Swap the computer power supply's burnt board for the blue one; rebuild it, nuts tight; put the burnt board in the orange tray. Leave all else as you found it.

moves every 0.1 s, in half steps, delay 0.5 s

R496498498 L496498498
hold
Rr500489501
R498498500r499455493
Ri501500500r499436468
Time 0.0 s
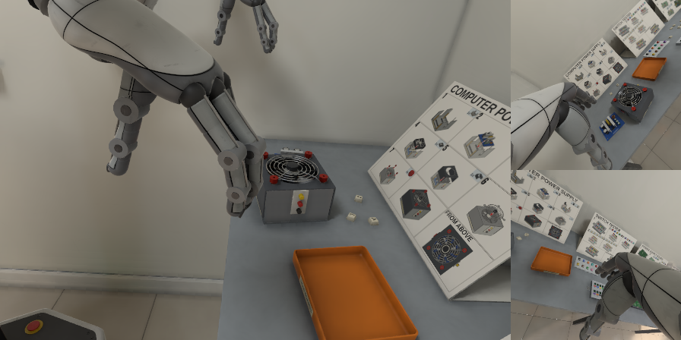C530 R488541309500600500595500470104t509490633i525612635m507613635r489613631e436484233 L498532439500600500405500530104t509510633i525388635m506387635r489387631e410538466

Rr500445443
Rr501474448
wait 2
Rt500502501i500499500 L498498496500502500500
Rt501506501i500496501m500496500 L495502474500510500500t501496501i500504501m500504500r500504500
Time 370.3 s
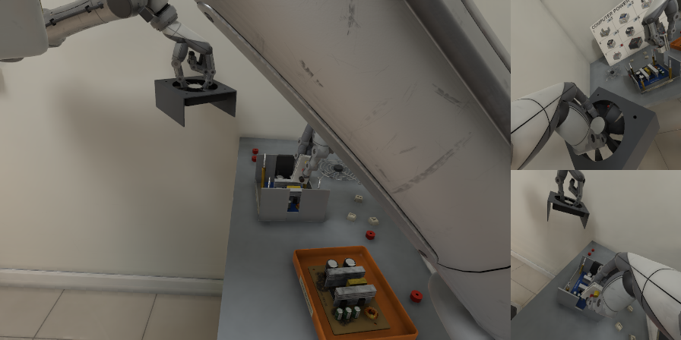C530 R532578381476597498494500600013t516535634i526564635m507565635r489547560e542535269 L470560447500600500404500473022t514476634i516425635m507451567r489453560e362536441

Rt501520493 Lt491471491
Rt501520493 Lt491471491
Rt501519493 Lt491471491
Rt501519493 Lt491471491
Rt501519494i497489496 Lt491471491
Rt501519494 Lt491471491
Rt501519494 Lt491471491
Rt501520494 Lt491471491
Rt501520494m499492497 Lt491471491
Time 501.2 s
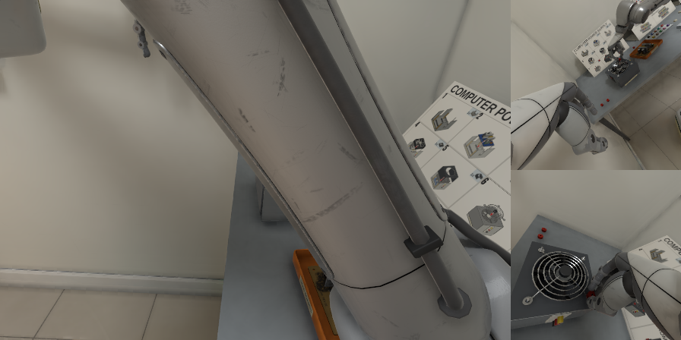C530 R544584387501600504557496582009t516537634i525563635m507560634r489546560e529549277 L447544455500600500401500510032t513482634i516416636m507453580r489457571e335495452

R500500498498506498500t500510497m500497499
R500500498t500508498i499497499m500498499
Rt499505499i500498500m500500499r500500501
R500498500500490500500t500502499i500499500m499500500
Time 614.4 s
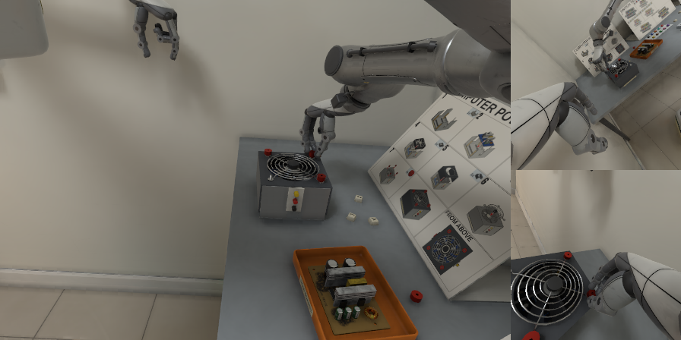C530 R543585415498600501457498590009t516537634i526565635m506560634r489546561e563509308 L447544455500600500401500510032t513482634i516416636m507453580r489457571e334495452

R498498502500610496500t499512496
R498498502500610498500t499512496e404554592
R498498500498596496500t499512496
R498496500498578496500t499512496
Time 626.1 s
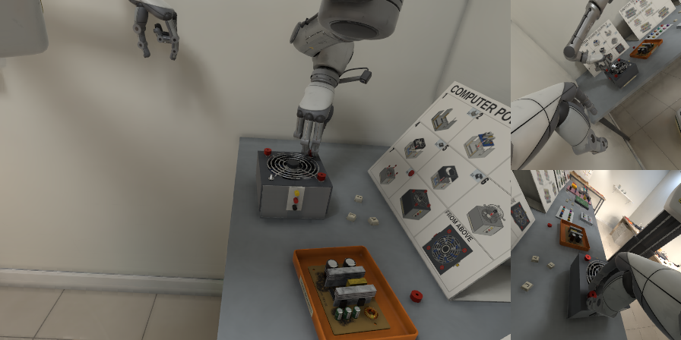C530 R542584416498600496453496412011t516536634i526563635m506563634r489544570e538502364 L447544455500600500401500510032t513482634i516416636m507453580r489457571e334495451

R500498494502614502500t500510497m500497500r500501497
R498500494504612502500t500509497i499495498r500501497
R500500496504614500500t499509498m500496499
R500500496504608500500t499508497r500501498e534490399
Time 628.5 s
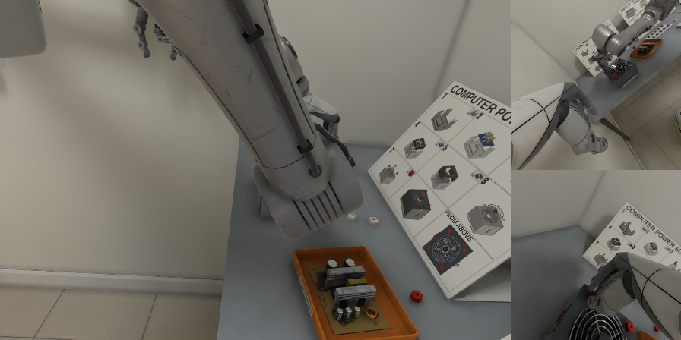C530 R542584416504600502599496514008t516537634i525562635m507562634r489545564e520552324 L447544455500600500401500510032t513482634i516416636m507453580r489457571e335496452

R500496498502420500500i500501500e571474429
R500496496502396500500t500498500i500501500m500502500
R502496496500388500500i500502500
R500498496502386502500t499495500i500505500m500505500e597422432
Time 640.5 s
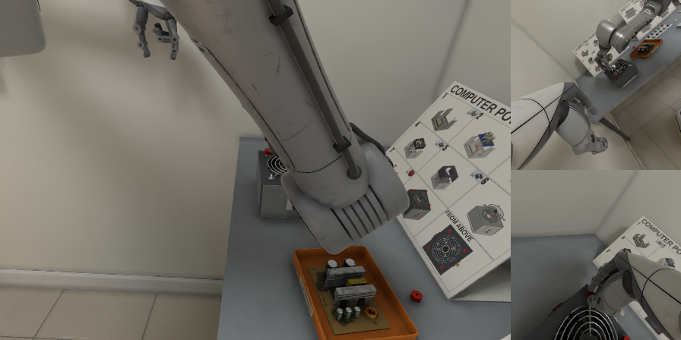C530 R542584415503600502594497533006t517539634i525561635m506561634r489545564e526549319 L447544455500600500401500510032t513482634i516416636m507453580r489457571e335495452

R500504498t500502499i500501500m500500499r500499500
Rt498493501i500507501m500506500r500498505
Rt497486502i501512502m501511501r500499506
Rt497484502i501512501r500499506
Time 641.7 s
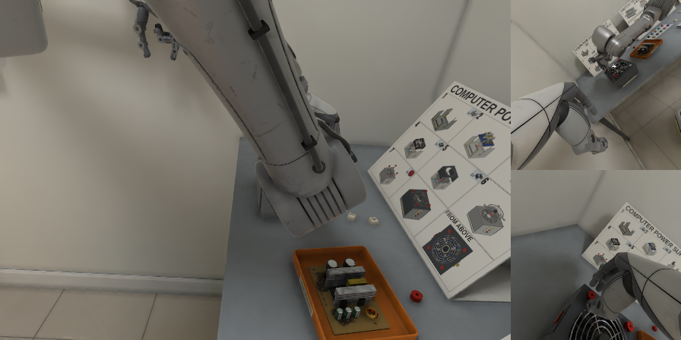C530 R542584416505600501599495513026t515530634i526573636m507572635r489544571e521551325 L447544455500600500401500510032t513482634i516416636m507453580r489457571e335495452

R522488447500466500500
R529494427500464502500
R533498419500464502500t500501500e550484390
R533500421502462500500e551474386
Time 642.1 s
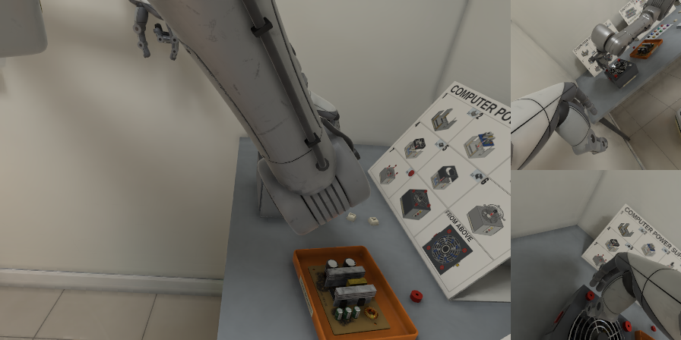C530 R542582416505600501599495514032t514525635i525573636m507572635r489544572e522550325 L447544455500600500401500510032t513482634i516416636m507453580r489457571e335495452

R531500425502460500500e547464388
R531498425500460502500
R531498423500462502500
R531500423500462502500
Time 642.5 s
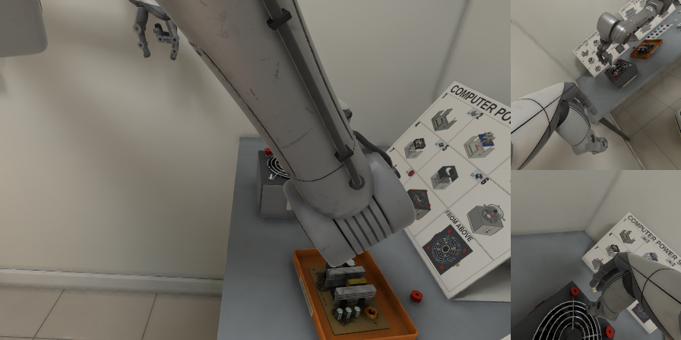C530 R546579406504600501593495535029t515528635i525573636m507572635r489544572e530549310 L447544455500600500401500510032t513482634i516416636m507453580r489457571e335495452

R531500423500460500500
R533500425500460500500
R531498425502460502500
R531500425502460502500e527402417
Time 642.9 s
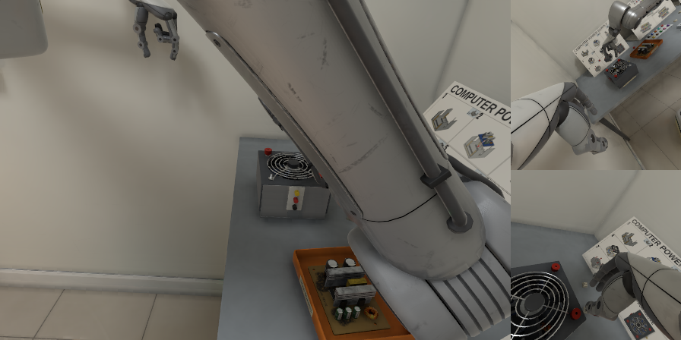C530 R553579389504600502578496563029t515528635i525573636m507572635r489544572e541540280 L447544455500600500401500510032t513482634i516416636m507453580r489457571e334495452

R531498425500462502500
R533500423500462502500
R533500425500460502500
R531498425500460500500
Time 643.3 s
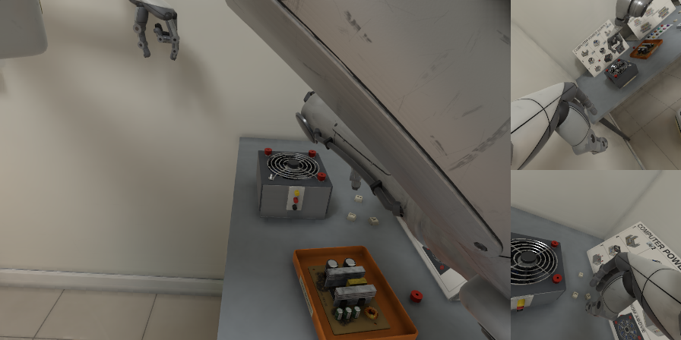C530 R559579375503600503560496580029t515528635i525573636m507572635r489544572e545529264 L447544455500600500401500510032t513482634i516416636m507453580r489457571e335495452

R531498425500462500500
R531500427500462502500
R526502443500468502500
R520504461500478502500
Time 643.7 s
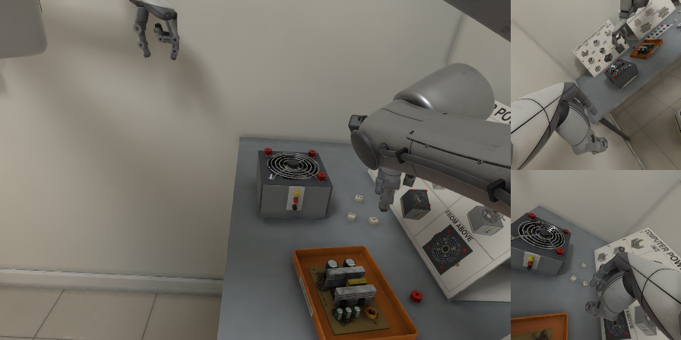C530 R566579358501600504531496595029t515528635i525573636m507572635r489544572e551503246 L447544455500600500401500510032t513482634i516416636m507453580r489457571e335495452

R513506473500482500500
R513508475498484500500
R511512474498482500500
R507526478498474500500
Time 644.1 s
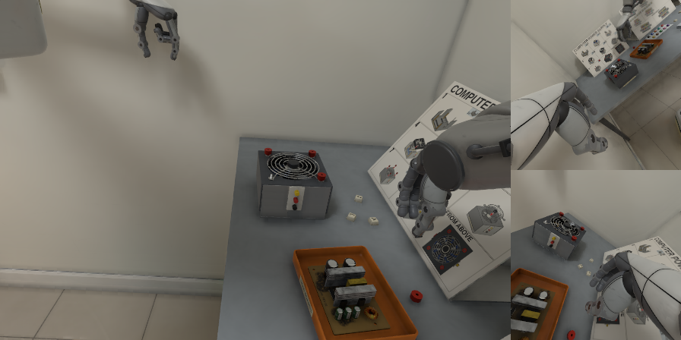C530 R571579345500600504506496600029t515528635i525573636m507572635r489544572e555484245 L447544455500600500401500510032t513482634i516416636m507453580r489457571e335495452

R503542482500466500500
R500556488500464502500
R498562494500464502500
R498552498498472502500
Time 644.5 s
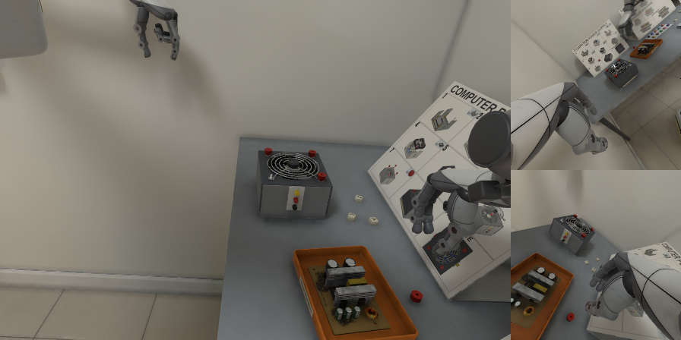C530 R575581338500600505492495600029t515528635i525573636m507572635r489544572e560471251 L447544455500600500401500510032t513482634i516416636m507453580r489457571e335495452

R498536500498482500500
R498518500500490500500
R496508498500494500500
R498500498
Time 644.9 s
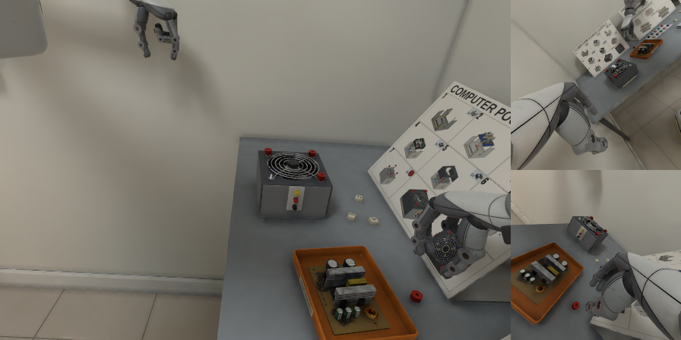C530 R576589334499600505471495595029t515528635i525573636m507572635r489544572e560479253 L447544455500600500401500510032t513482634i516416636m507453580r489457571e335495452

hold
hold
hold
hold
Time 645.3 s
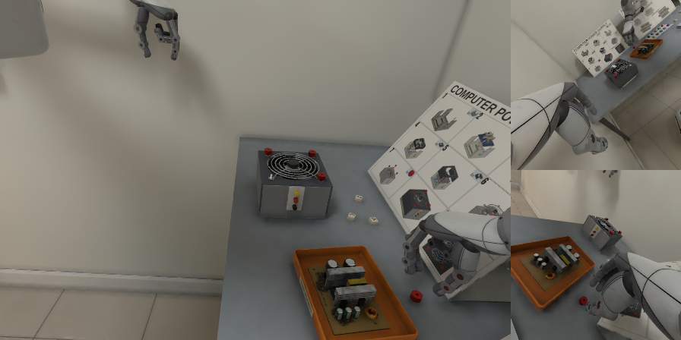C530 R576598334497600504456495590029t515528635i525573636m507572635r489544572e560489256 L447544455500600500401500510032t513482634i516416636m507453580r489457571e335495452

hold
hold
R498498502
hold
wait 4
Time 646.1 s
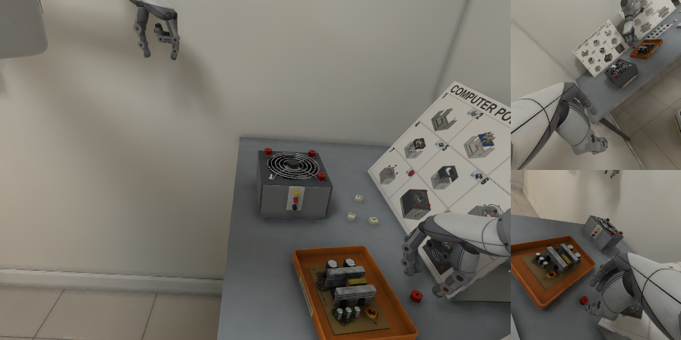C530 R576598334497600504456495589029t515528635i525573636m507572635r489544572e561489256 L447544455500600500401500510032t513482634i516416636m507453580r489457571e335495452

hold
R498514498e502508508
R496528498
R496534500
R498528500
R498524498
R498520500
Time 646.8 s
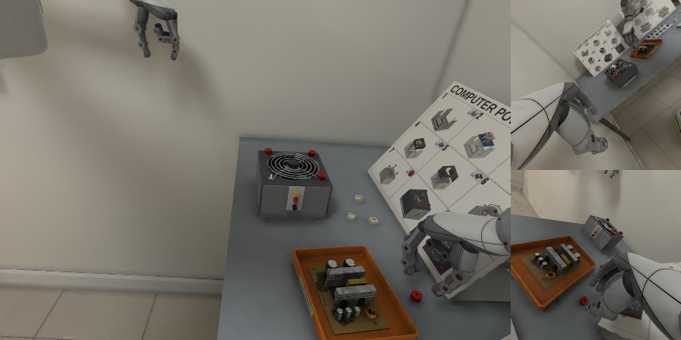C530 R576598334497600504456495589029t515528635i525573636m507572635r489544572e561489256 L447544455500600500401500510032t513482634i516416636m507453580r489457571e335495452

R498512500
hold
hold
hold
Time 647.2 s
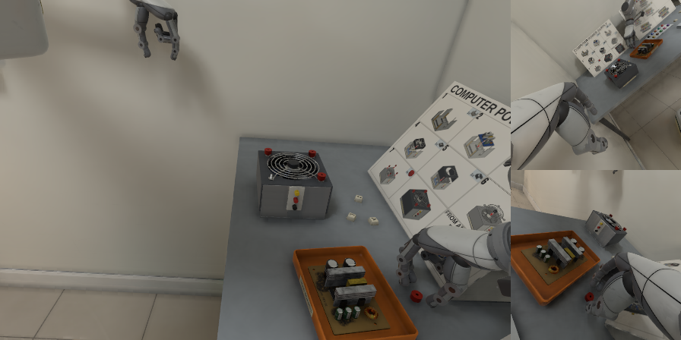C530 R576605334497600504456495589029t515528635i525573636m507572635r489544572e560494258 L447544455500600500401500510032t513482634i516416636m507453580r489457571e335495452

Rt500503500i500497500m500498500
Rt501506500i500494500m500495500
Ri500494500
Rt501506500i500493500m500495500
Rt501505500i500493500m500495500
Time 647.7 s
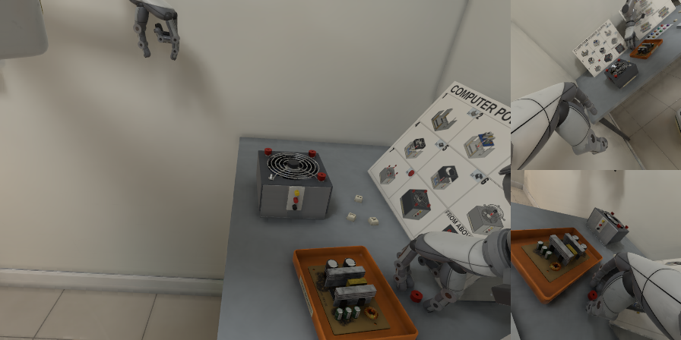C530 R576608334497600504456495589029t515528635i525573636m507572635r489544572e560496259 L447544455500600500401500510032t513482634i516416636m507453580r489457571e335495452

Rt501505500m500495500
Rt500501500i500498499m500495500
Rt500505498i499497498m500499499r500500499
Rt501509497i499495498m500498498r500500497
Rt501510497
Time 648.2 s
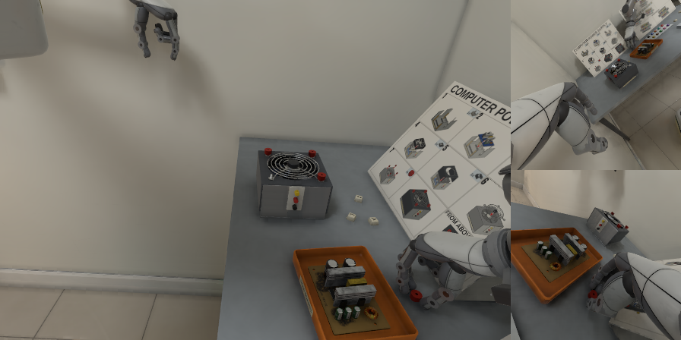C530 R576608334497600504456495589017t516534635i526567636m507567635r489544572e560496259 L447544455500600500401500510032t513482634i516416636m507453580r489457571e335495452

R498496498t501509498r500500497
R498484498t501508498m499497499r500500497
R498466500500498498500t501508498r500500497
R500442500500492498500t501508497i499494498r500500497
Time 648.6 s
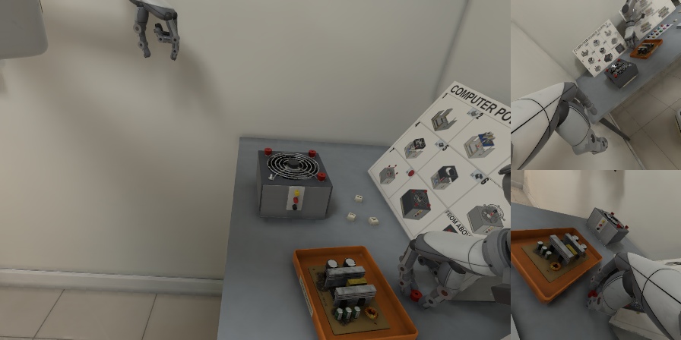C530 R576607334497600504456495589012t516536635i526563635m507564635r489544571e560496259 L447544455500600500401500510032t513482634i516416636m507453580r489457571e335495452

R498422500500484500500t500508497r500500497e508450494
R496404500500478502500t500509497m500496498r500501497e508440494
R490396508500474502500t500510497m500495498r500501497e506440494
R469410527500470500500t500511497i498494498r500501497e510456508
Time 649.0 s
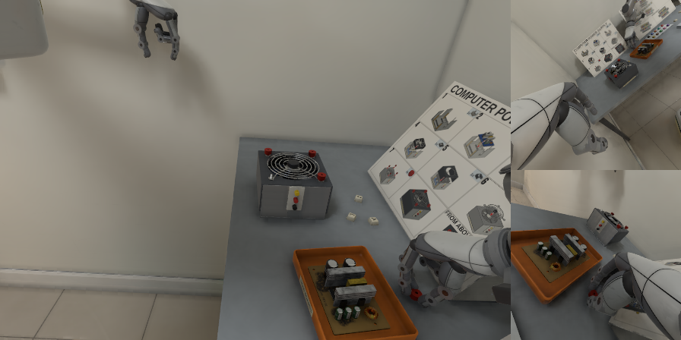C530 R576606334497600504456495589011t516537634i526563636m507564635r489544568e560496258 L447544455500600500401500510032t513482634i516416636m507453580r489457571e335495452

R444436550500468500500t500511497
R425466567500468502500t500511497r500501498
R417486575498472502500t500510497r499502499
R415496577500474502500t500510497
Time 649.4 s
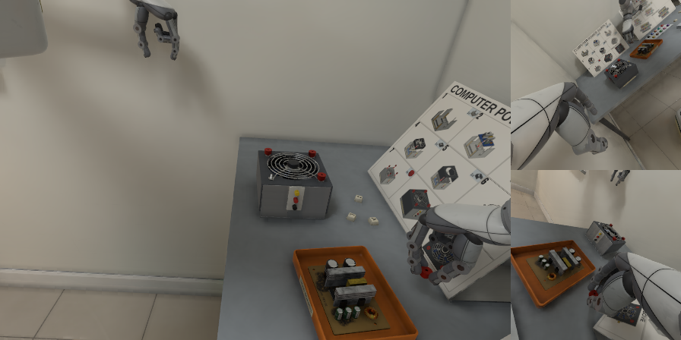C530 R576592335498600504447496585010t516538634i526562635m506564635r489544564e561485256 L447544455500600500401500510032t513482634i516416636m507453580r489457571e335495452

R415496577500474500500t500510497e517534565
R413496575500472500500t500510497e515536569
R413496577502474500500t500510497e513538575
R415496577502474500500t500510497e511538582
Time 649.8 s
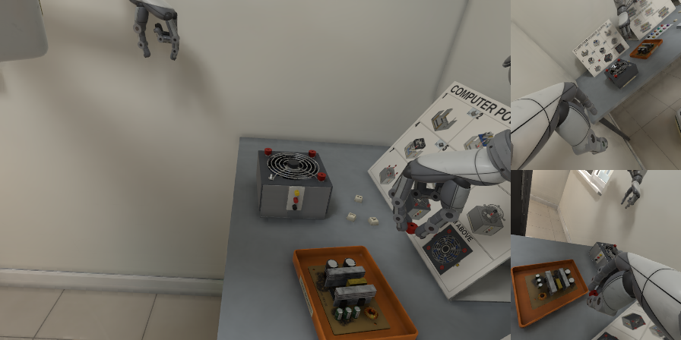C530 R566578344497600503430496571009t516538634i525562635m506564635r489545561e563479259 L447544455500600500401500510032t513482634i516416636m507453580r489457571e335496452

R415496577502474500500t500510497
R415496575500474500500t499510497
R419498571500476500500t499510497
R427496563502478500500t499510497
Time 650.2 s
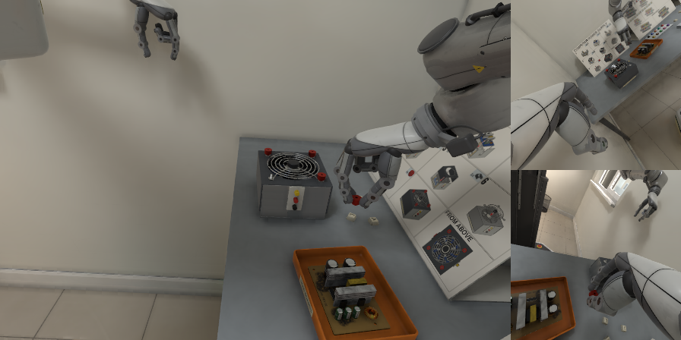C530 R549577360496600502417496556009t516538634i525562635m506564635r488547560e567486271 L447544455500600500401500510032t513482634i516416636m507453580r489457571e335495452

R438496554502480500500t499510497
R454496538500486500500t499510497e494512562
R471498523500492500500t499510497
R486498511t499510497
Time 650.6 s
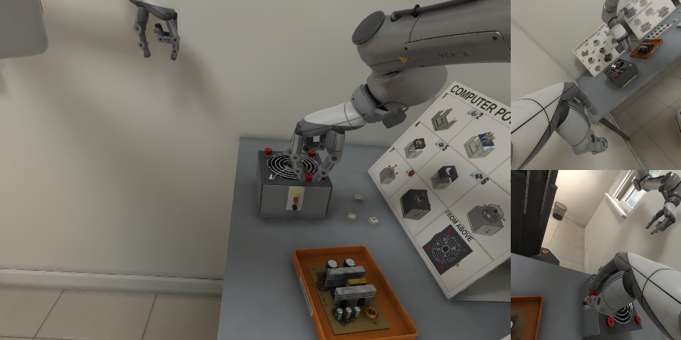C530 R531577376496600501408496539009t516538634i525562635m506564635r488547560e568494289 L447544455500600500401500510032t513482634i516416636m507453580r489457571e335495452

R492498504502498502500t499510497
Rt499510497
Rt498510497
Rt498510497
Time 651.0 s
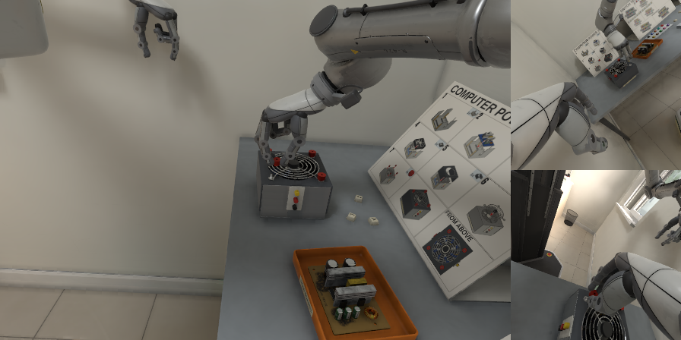C530 R517577388496600500403496525009t516538634i525562635m506564635r488547560e567499306 L447544455500600500401500510032t513482634i516416636m507453580r489457571e335495452

Rt498510497
Rt498510497i499494498
R500500496500500498500t498510497
Rt498510497
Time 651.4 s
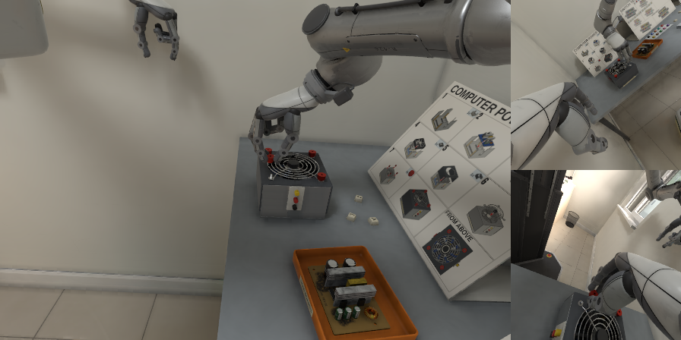C530 R516577390495600501403495524010t516538634i525562635m506564635r488547560e566500307 L447544455500600500401500510032t513482634i516416636m507453580r489457571e334495452

Rt498510497
Rt498510497
Rt498510497
Rt498510497
Rt497510497
Rt497510497
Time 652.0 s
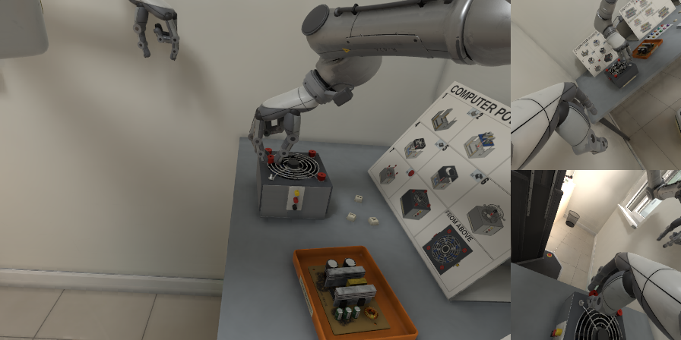C530 R516577390496600501403496524010t516538634i526562635m506564635r488547560e567500307 L447544455500600500401500510032t513482634i516416636m507453580r489457571e334495452

Rt497510497
Rt497510497
Rt497510497
Rt497510497
Rt497510496
Rt497510496
Rt497510497
Rt497510497
Rt497510497
Rt497510497
R502506496t496510497m501496498
R508520492t496510497
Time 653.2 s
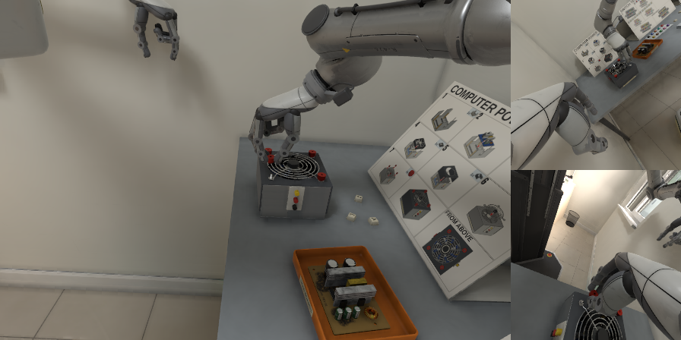C530 R516577390496600501403496524010t516538634i526562635m506564635r488547560e567500307 L447544455500600500401500510032t513482634i516416636m507453580r489457571e334495452

R508526490t496510497
R504522492t496511497
R502516494t496511497
R500512496t496511497
R500508498t496511496
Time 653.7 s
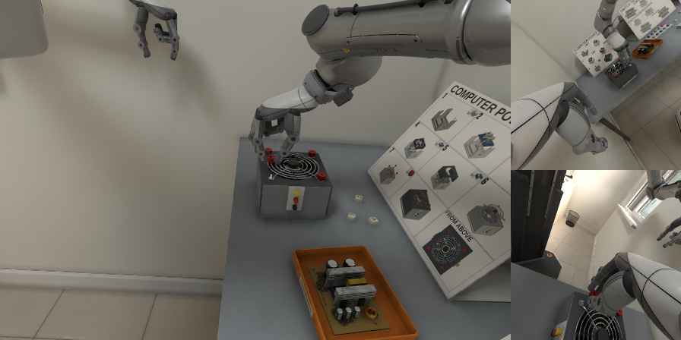C530 R516577390496600501403496524010t516537634i526562635m506564635r488547560e566500307 L447544455500600500401500510032t513482634i516416636m507453580r489457571e334495452

Rt496511496
Rt496511496
Rt496510497
Rt496510497
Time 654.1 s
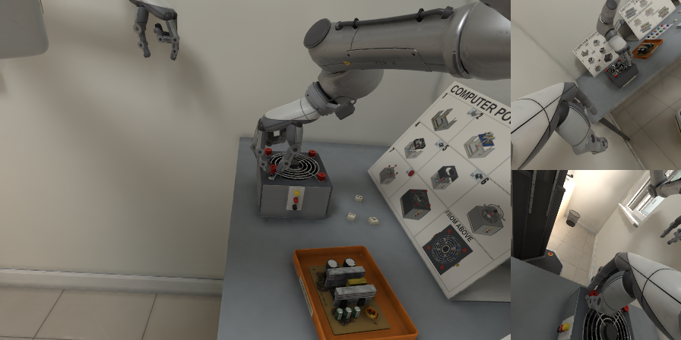C530 R518582388496600501403496524010t516537634i526562635m507564635r488547560e566503306 L447544455500600500401500510032t513482634i516416636m507453580r489457571e334495452

R498502498t496510497
R496504500t496511497
R496504500500508500500t496511497
R498504500500520500500t496511497
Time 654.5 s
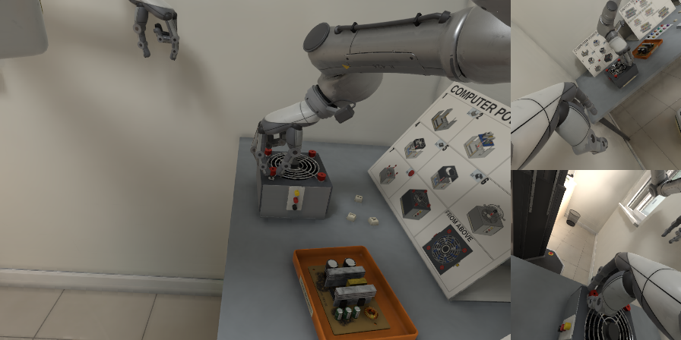C530 R518583388496600501403496524010t516537634i526562635m507564635r488547560e565503306 L447544455500600500401500510032t513482634i516416636m507453580r489457571e334495452

R500502498500544500500t496511496
R500500498500572500500t496511496
R500498496502590500500t496511497
R498496498504596500500t496510497
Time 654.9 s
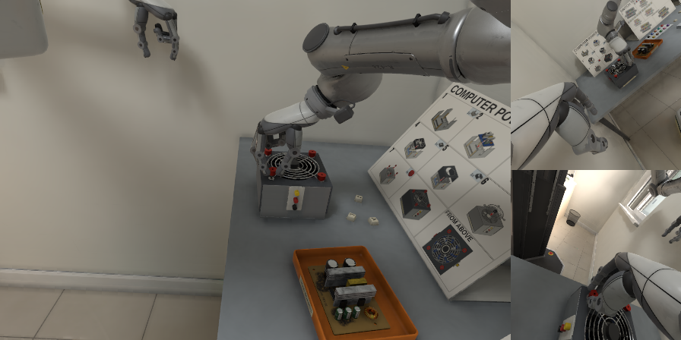C530 R517584388496600501403496524010t516537634i526562635m507564634r488547560e565504306 L447544455500600500401500510032t513482634i516416636m507453580r489457571e334495452

R496498498504598500500t496510497e434614405
R498498500504600500500t496510496
R500496498504600498500t496511496
R500498498502600496500t496511497m499496499
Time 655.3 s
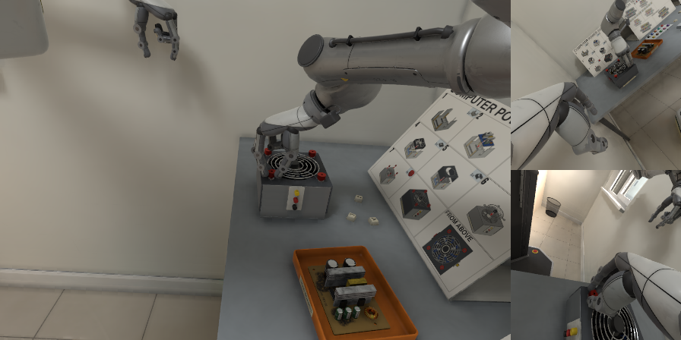C530 R517585389497600501419497559010t516538634i526563636m507564635r488547560e565507295 L447544455500600500401500510032t513482634i516416636m507453580r489457571e334495452

R500498500500600496500t496511497
R500496500500602498500t496511497
R500498500500600498500t496512496
R500498500500600496500t496511496m500496498
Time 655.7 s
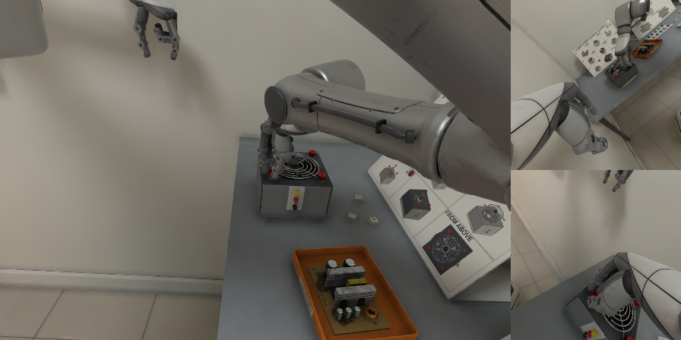C530 R517585389498600503476496597010t516537634i526562635m507564635r488547560e548531278 L447544455500600500401500510032t513482634i516416636m507453580r489457571e334495452

R500498498498592496500t496512496e391560576
R498496498498578496500t496512496
R498496498498554498500t496511496
Rt496511496
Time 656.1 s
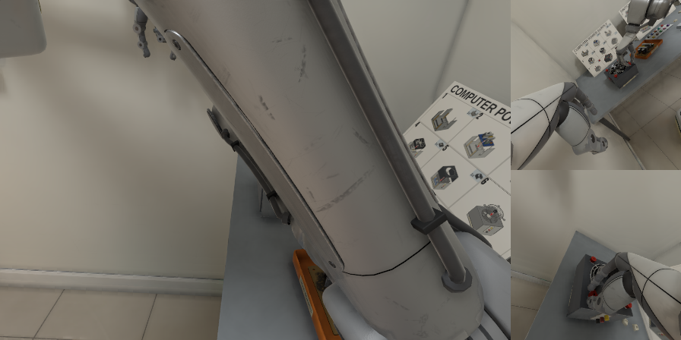C530 R517585389500600504538496593010t516537634i526562635m507564635r488547560e529550279 L447544455500600500401500510032t513482634i516416636m507453580r489457571e335495452

R500498496498506498500t496511497
Rt496510497
Rt496510497
R500494496500492500500t498505498i500497499m500498499
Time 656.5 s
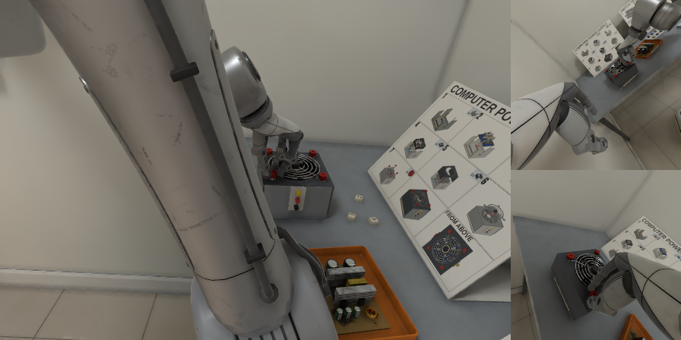C530 R517585389503600503586496551010t516537634i526562635m507564635r488547560e506563291 L447544455500600500401500510032t513482634i516416636m507453580r489457571e335496452

R500490496500478500500t500500499i500499500m500499500
R502490496500450500500t500499500i500501500m500501500e564476461
R502492498500416500500e605452436
R500498498500392502500t500499500i500502500m500501500e633426423
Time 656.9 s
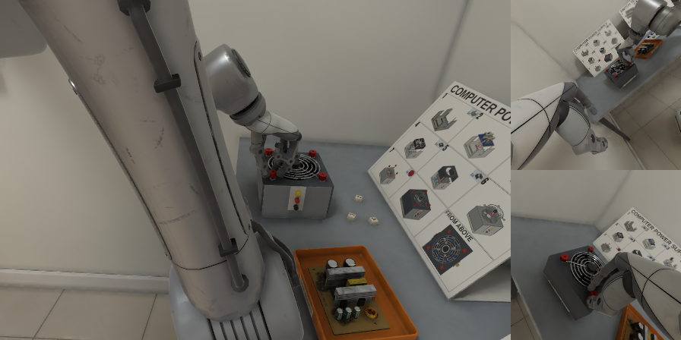C530 R517585389504600502591496542010t516538634i526562635m507564635r488547560e502564294 L447544455500600500401500510032t513482634i516416636m507453580r489457571e335495452

R500498496502384502500t500499500i500502500m500502500
R502498496502384502500t499496500i500505500m500505500
R500498498502384504500t499495500i500506500m500504500r500498505
R500498498500384504500r500499505
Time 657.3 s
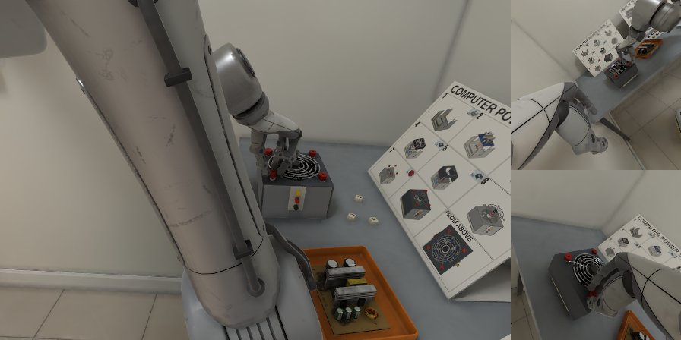C530 R517584389504600502582496557012t516536634i526562636m507565635r488547560e508562290 L447544455500600500401500510032t513482634i516416636m507453580r489457571e335495452

R500496498500388504500t500499500r500499506
R504496496500392506500r501499506
R506496496500394506500e576362607
R506494498498394504500r501498504
